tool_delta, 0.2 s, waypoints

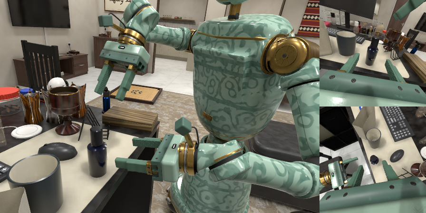R -106 151 430, -28 82 -50, -88 -1 47, 55. L -45 269 364, -94 19 29, 30 0 95, 75. Camera 1122, 3 38 92, 100 -9 0

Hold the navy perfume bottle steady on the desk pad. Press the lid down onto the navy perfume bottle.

R503500487500500500500 L501500498500500500500
